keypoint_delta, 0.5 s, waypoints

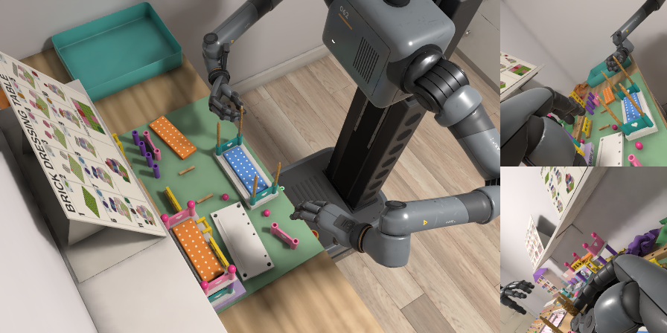R 43 1230 892, 74 2 -68, -67 -6 -74, 4, tips 17 37 124, 24 58 125, 6 57 125, -14 42 57. L 240 1167 522, -27 94 21, 74 35 -58, 96, tips 17 13 122, 29 -106 123, 6 -107 125, -18 -107 121. Base. Camera 1415, 5 86 50, 100 -6 0

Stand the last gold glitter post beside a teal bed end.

R500503500496500496503500503t502520493i499491497m500488494r500499501 L500500500
